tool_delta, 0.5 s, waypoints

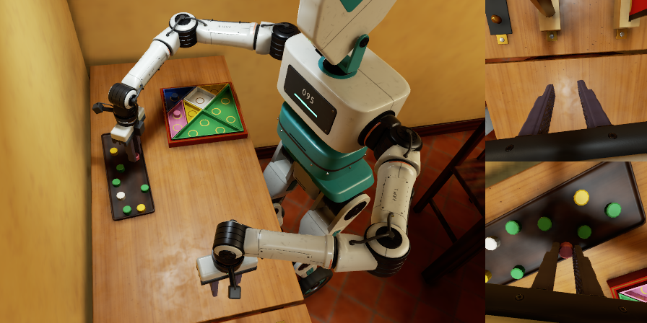R -270 1042 825, 0 100 0, 29 0 96, 24. L 34 978 364, 0 100 0, -95 0 -31, 40. Base. Camera 1096, 6 79 62, 100 -8 0

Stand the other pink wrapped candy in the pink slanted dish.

R465599467500500500476 L500500500 B500500500
